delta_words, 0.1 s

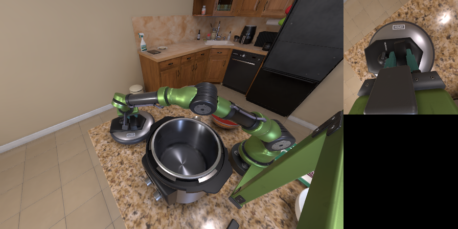R -226 447 480, -13 84 53, 97 -1 25, 32. Camera 553, 0 68 74, 100 0 0

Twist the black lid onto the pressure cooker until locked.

R right 3 up 7 tipright 1 close 32
